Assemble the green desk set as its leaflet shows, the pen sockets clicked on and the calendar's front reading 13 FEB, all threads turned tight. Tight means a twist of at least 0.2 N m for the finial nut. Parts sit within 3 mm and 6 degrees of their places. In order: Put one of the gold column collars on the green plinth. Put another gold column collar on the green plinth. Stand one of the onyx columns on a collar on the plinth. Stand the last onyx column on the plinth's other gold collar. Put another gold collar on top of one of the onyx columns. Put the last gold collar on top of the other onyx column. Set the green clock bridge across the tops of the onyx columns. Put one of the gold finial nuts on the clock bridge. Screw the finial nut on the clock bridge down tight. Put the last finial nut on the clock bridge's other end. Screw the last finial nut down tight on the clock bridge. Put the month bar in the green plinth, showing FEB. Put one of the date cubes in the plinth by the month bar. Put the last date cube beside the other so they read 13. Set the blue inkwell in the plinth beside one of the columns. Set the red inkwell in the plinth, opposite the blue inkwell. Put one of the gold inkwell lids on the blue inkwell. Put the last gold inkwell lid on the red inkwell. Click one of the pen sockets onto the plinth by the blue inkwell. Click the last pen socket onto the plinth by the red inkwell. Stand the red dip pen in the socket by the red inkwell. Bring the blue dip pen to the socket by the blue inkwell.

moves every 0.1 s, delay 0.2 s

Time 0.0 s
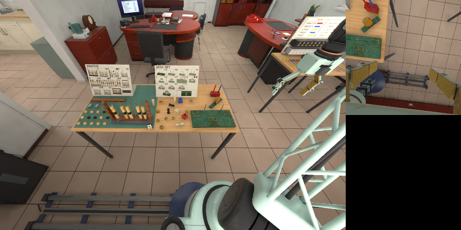C552 R683628391500600500600500499176e620474319

hold
B500505500
B500517500
B500533500
B500544500
B500548500
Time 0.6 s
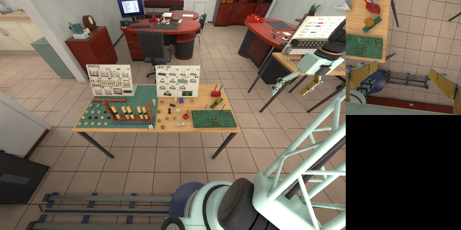C552 R683628391499600500600501499176e621474319

B500542501
B500530500
B500514500
hold
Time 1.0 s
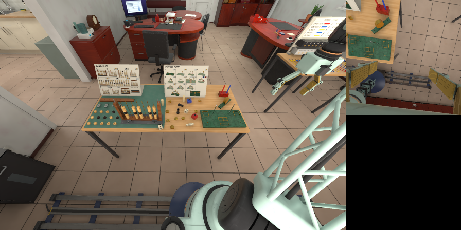C552 R683628391500600500600500499176e622474319

hold
hold
hold
hold
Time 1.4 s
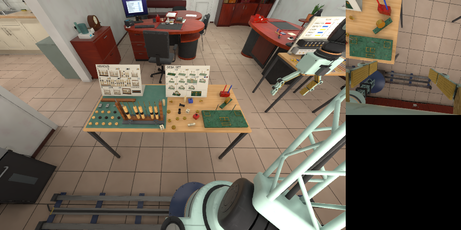C552 R683628391500600500600500499176e620474319

hold
R500503500e500503500
R500509500e500509500
R500516500e500516500
R500522500e500521501
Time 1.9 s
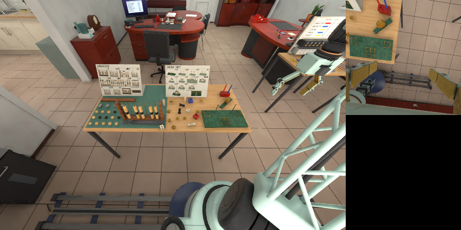C552 R683628391500600500600500499176e620474319

R500527500e501523502
R500525500e501522501
R500522500e500521500
R500520500e499521500
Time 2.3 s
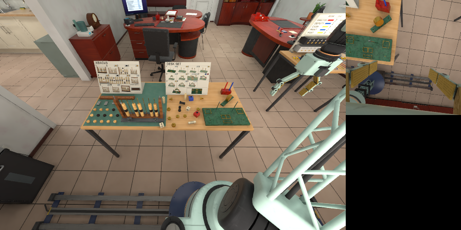C552 R683630391500600500600500499176e620475319

R500521500e499521500
R500521500e499521500
R500521500e500521500
R500520500e500520500
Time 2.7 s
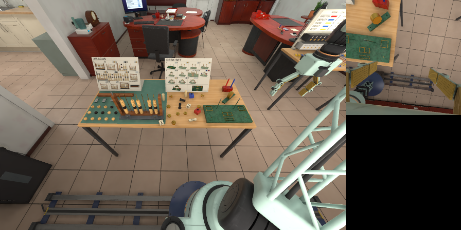C552 R683629391500600500600500499176e620475320

R500520500e500520500
R500519500e499520499
R500520500e499521499
R500516499e498520498
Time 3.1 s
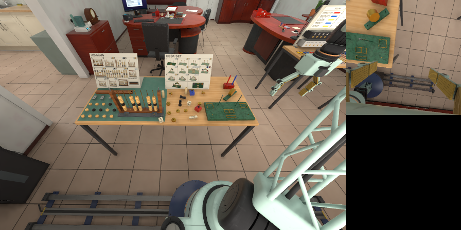C552 R683629391500600500600500499176e620474320

R500511500e498514498
hold
hold
R500500500
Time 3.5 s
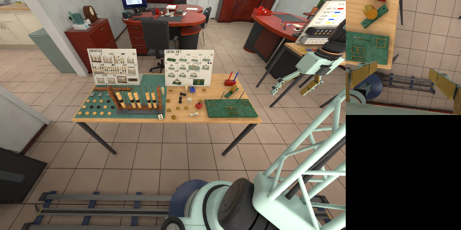C552 R683628391500600500600500499176e620474319

hold
hold
R489502501500502500460
R476505502500503500460
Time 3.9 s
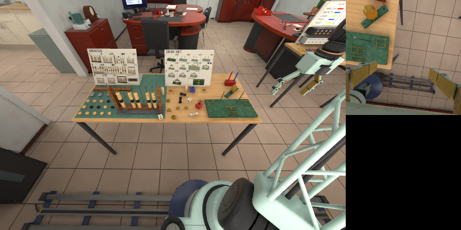C552 R683628391500600500600500499176e620474319

R461507503500505500460
R453508504500506500500
R448508504500507500460
R447508504500507501460
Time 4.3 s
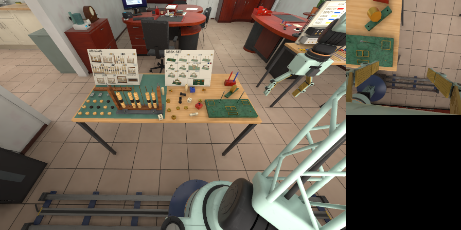C552 R668631392501600500600499492153e612471320

R446509504500507501460
R446509504500507502460
R446509504500507502460
R447509504500507502460
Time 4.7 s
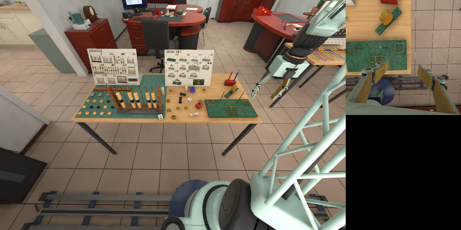C552 R646634394502600500598498481095e600467321

R446510504500507502467
R446509504500507502500
R446509504500507502500
R446509504500508502500
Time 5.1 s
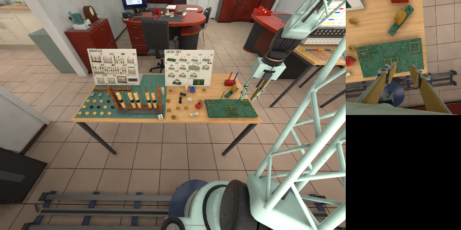C552 R625638395502600500596498471048e592466323

R446509505500508502500
R446509505500507503500
R446509504501507503500
R447509504501507502500
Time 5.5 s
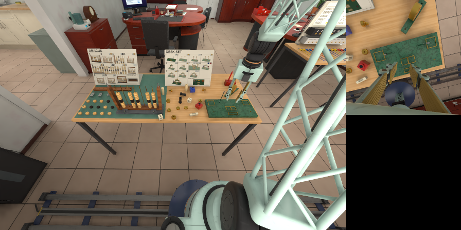C552 R600642397502600499591498459048e578465327

R446509504500507502500
R446509505500507502500
R446510504500507503500
R446510504500507503500
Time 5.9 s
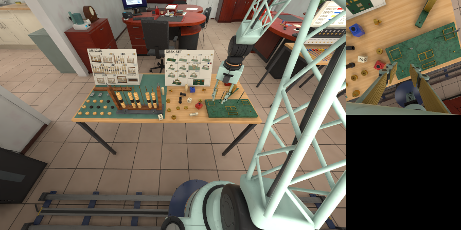C552 R579645399502600500587498451048e569465330

R446509505500508502500
R446509505500508502500
R446511505501507502500
R447513505501507503500
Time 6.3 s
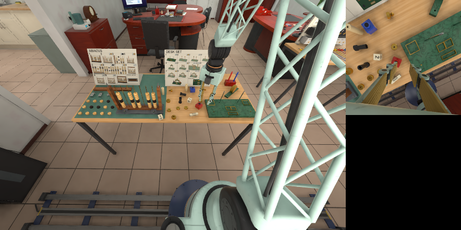C552 R556649401502600500581498441048e556467334

R449515504500507503500
R455517504500506502500
R468519503500505502500
R482516502
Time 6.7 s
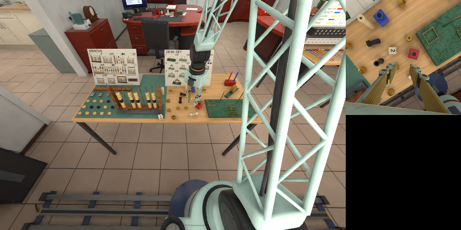C552 R534655402502600500574498433048e543470338

R494510501501501503500
hold
hold
hold
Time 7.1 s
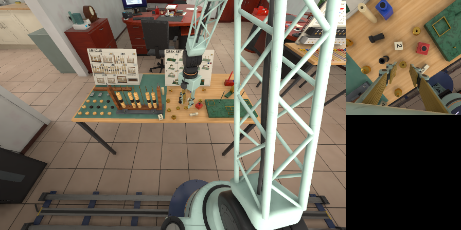C552 R528661403501600500571499430048e537475343

R500507501
R500514501
R500518501
R500515501
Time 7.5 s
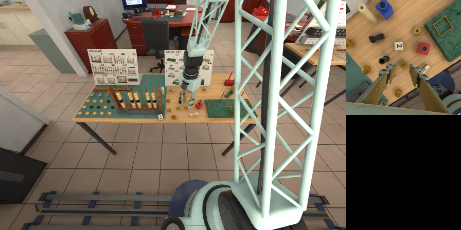C552 R528663403500600500571500430048e537476345

R500512501
R500508500
hold
hold
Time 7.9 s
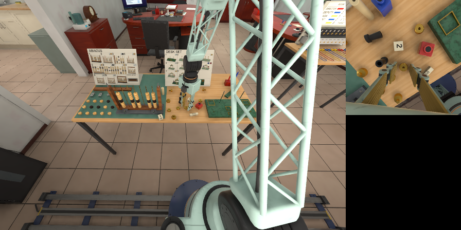C552 R528668403500600500571500430048e537479349

hold
R500500500500501500473
hold
hold
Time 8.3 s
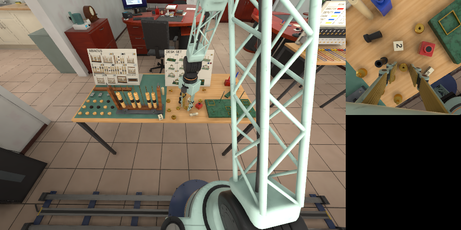C552 R528669403500600500571500430048e537480349

hold
hold
hold
hold
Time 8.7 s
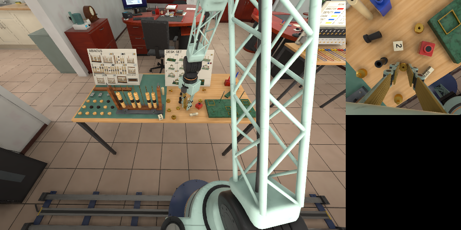C552 R528669403500600500571500429029e537480349

R500500500500500500492
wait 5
R500491500
R502481500
R512473501
R524472504
R536471505
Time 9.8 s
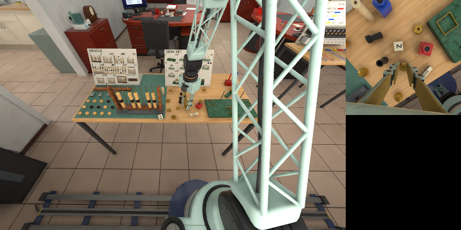C552 R528664404500600501571501429029e539475344

R542471506
R545472507
R545474507
R546475507
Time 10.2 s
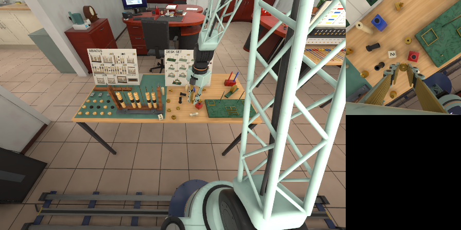C552 R542653405499600501571501429029e547470339

R546475507
R547474507
R547475507
R547475507
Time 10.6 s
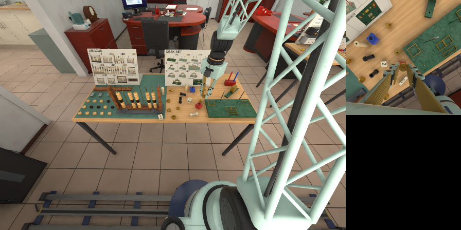C552 R561641408498600501571502429029e559466332

R546478507
R544482507
R541487507
R530497504
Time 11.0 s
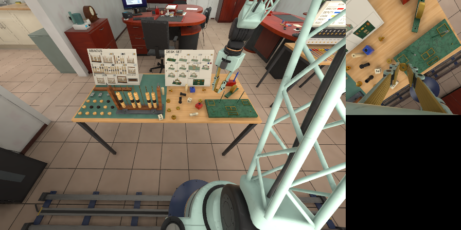C552 R581631411498600500571502429029e568464327

R517505503
R506507502
hold
hold
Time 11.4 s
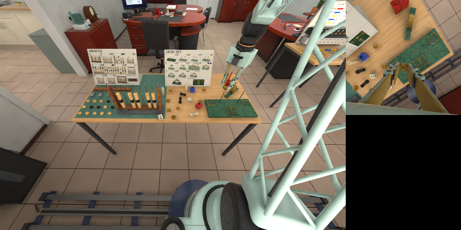C552 R594629413498600500571501429029e574465327

hold
R499505499
R499510499
R500511499
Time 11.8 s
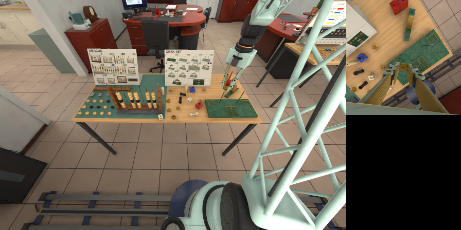C552 R595629413500600500571500429029e574465328

R500509500
R500508500
R500511500
R500517500
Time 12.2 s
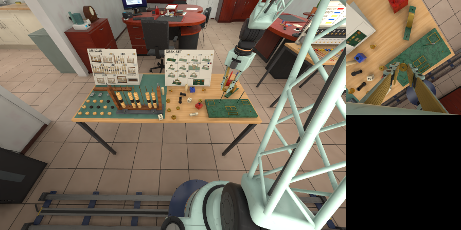C552 R594634413500600500571500429029e575467331

R500525500
R500531500
R500532500
R500532500
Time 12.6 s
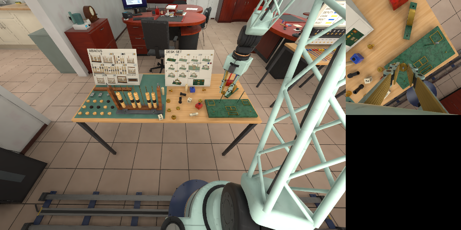C552 R594642413500600500571500429029e576471337

R500531500
R500529500
R500525500
R500518500
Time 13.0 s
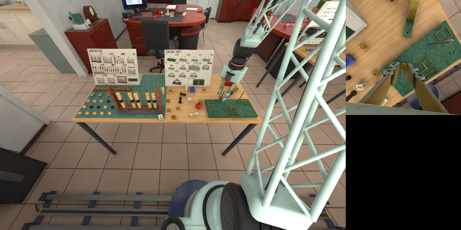C552 R594656413500600500571500429029e578478345

R500511499
R500505499
hold
hold
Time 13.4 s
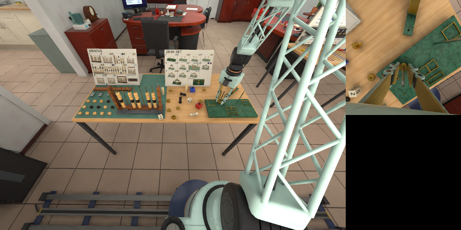C552 R594663413500600500571500429029e579481348

R500501500500499500515
hold
R500501501500500500500
hold
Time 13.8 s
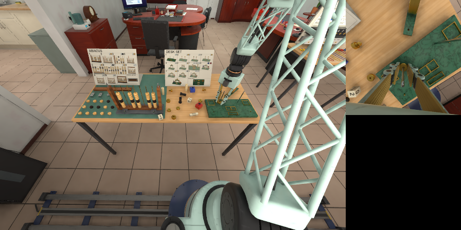C552 R594663412500600500571500430029e579481348

R500497500
R500487500
R500474500500501500500
R499460499500504500500
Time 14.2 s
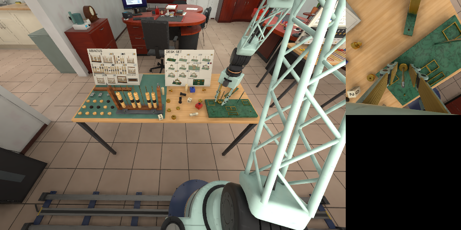C552 R594663412500600500571500430044e579479347

R499450500499507500500
R496444501499509500500
R492445503499510500500
R480451505499510500500
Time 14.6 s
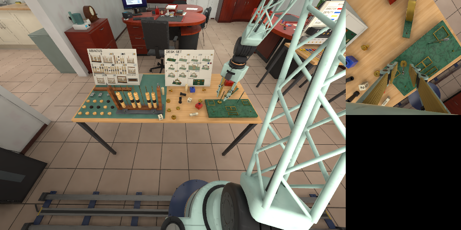C552 R594648413500600501567501426044e577472339

R467461509499510500504
R455480514499510501500
R450499515499510501500
R451519515499510501500
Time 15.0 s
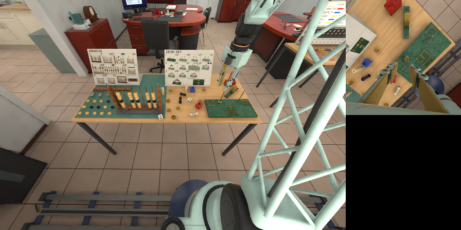C552 R584625416501600501554500416048e567463327

R455532512499510501500
R466544510500509501500
R476551507501509502500
R486553503501510502500
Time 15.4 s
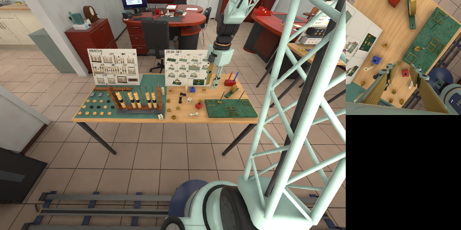C552 R564634421502600499541499409048e558470338

R494551501501509502500
R498540500502506501500
R500527500502503501500
R500513499
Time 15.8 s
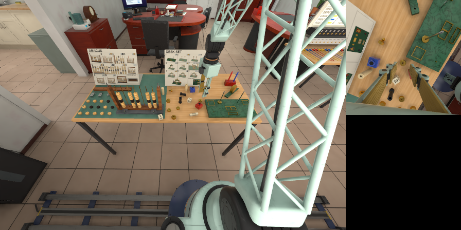C552 R559653423501600499529499404048e556478348

R501505500
hold
R500500500500501500500
hold
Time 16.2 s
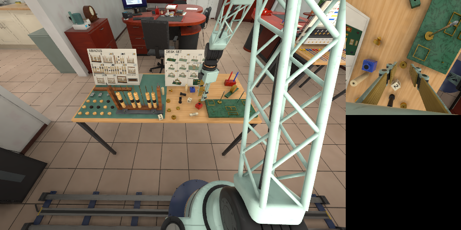C552 R559660423500600500527500404048e557481352

R500500501500500500500
R500501501
R500506500
R500513500
